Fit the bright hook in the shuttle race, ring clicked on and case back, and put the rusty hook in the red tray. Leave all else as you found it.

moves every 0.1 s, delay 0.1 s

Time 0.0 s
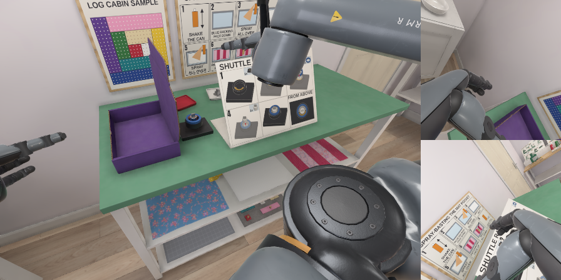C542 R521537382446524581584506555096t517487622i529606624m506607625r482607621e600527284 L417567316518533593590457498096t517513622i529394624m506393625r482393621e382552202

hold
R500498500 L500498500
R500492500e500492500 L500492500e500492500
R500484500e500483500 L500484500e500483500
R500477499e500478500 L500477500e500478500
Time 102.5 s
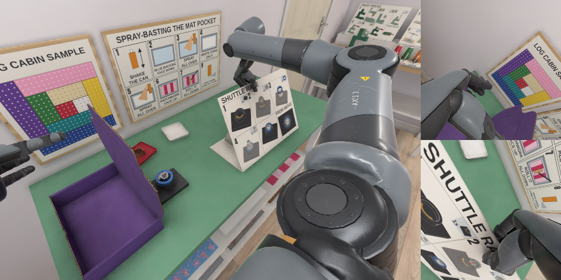C542 R539592428561579499438549561000t517538623i524552624m506552624r487551621e567540337 L417567316518533593590457498096t517513622i529394623m506393625r482393621e382552201

R478499480
R478499479
R478499479
R477499479
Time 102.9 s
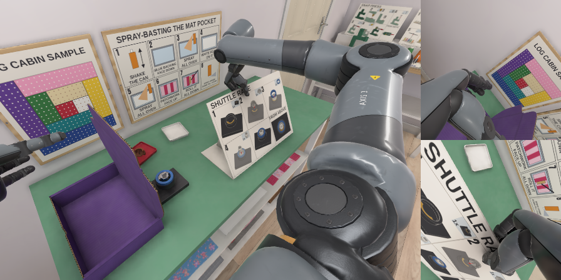C542 R530592419561579499438549561000t517538623i524552624m506552624r487551621e570538335 L417567316518533593590457498096t517513622i529394623m506393625r482393621e382552201

R477499479
R478499479500501500500
R478499479
R477500479e498496500
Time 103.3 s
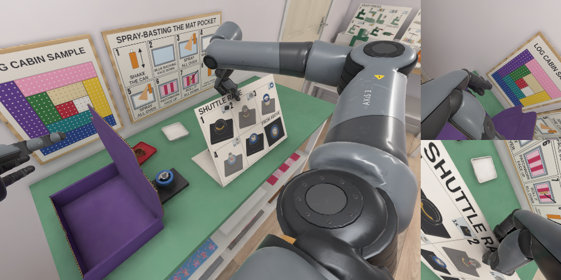C542 R520592410561579499438548562000t517538623i524552624m506552624r487551621e571537334 L417567316518533593590457498096t517513622i529394623m506393625r482393621e382552201

R478500479
R482499483
R487499487
R493499493
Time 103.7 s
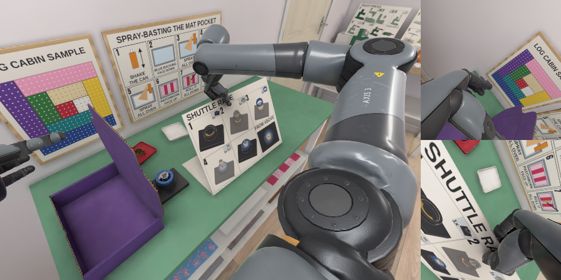C542 R512592402561579499438549562000t517538623i524552624m506552624r487551621e570536335 L417567316518533593590457498096t517513622i529394623m506393625r482393621e382552202

R497499498
hold
hold
hold
hold
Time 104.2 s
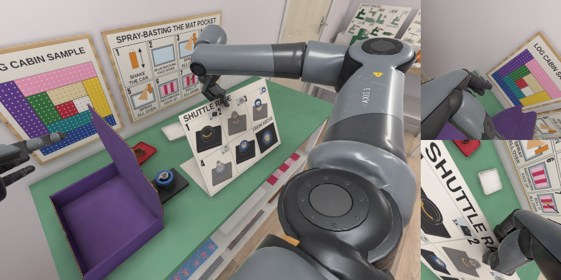C542 R511592401561579498438549562000t517538623i524552624m506552624r487551621e569536335 L417567316518533593590457498096t517513622i529394623m506393625r482393621e382552201

hold
R500498499i499489496r501493497
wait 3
Rt502512496i500495498m500497498r500496498
Rt500501500i500500499m500499500r500501500
Rt500499500i500501500m500501500
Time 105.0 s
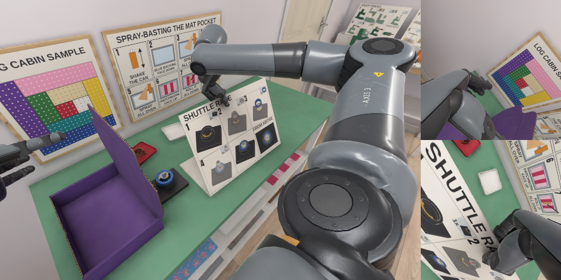C542 R511592401561579498438549562000t517537623i524552624m506552624r487551622e570536335 L417567316518533593590457498096t517513622i529394623m506393625r482393621e382552201

Rt500499500i500502500m500502500r500502500
Rt500499499i500502500m500502499r500502500
Rt500498500i500502500m500503500r500503500
Rt500492500i501510500m500511500r499508499
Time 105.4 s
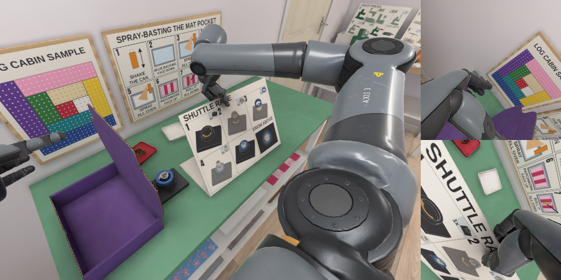C542 R511592401561579498438548562002t517536623i524555624m506554624r487553622e570536335 L417567316518533593590457498096t517513622i529394623m506393625r482393621e382552201

Rt500486500i502518499m500516500r499513499
Rt500487500i502518500m500515500r499516500
R500500500t500493500i501509500r499511500
Ri500501501r499506500
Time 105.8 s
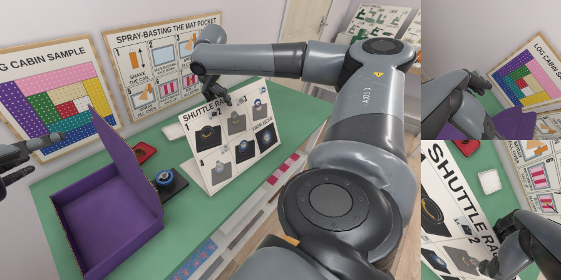C542 R511591401561579498438548562033t517522623i526573624m506571624r485569621e570536335 L417567316518533593590457498096t517513622i529394623m506393625r482393621e382552202

hold
R498497500
R494492500
R489486500
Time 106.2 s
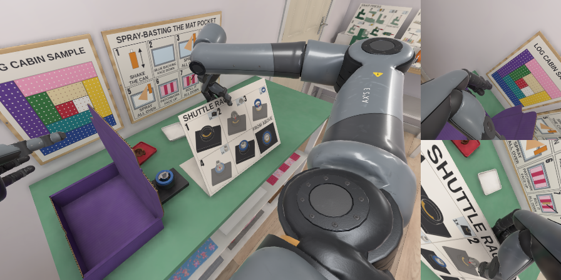C542 R510591401561579498438548562035t517521623i526572625m506573624r485572621e569536335 L417567316518533593590457498096t517513622i529394623m506393625r482393621e382552202

R485481500
R482476500t500494500i501506500m500505500r499506500
R482471501t500488500i501511500m500511500r499511500
R482468501t500484500i501515500m500515500r499515500
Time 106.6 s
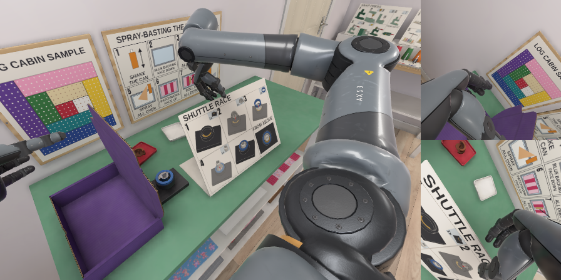C542 R503582401561579498438548562041t517518623i526576625m506576624r485576621e565536338 L417567316518533593590457498096t517513622i529394623m506393625r482393621e382552202

R482467500t500488500i501512500m500512500r499512500
R485471500
R489479501
R493487501
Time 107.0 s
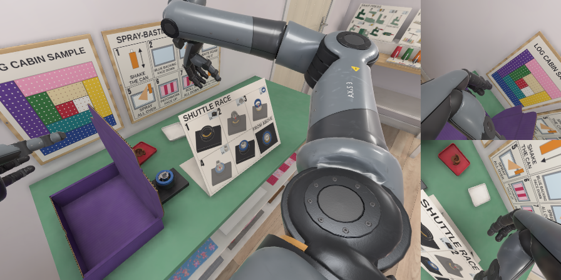C542 R497569401561580498438548562069t517504623i527590625m506590625r484590621e558535341 L417567316518533593590457498096t517513622i529394623m506393625r482393621e382552202

hold
hold
hold
hold
hold
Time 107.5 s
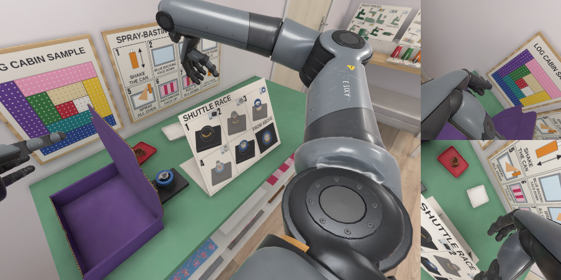C542 R495567401561579498438549562069t517504623i527590625m506590625r484590621e555535341 L417567316518533593590457498096t517513622i529394623m506393625r482393621e382552202

R500501500
hold
hold
hold
hold
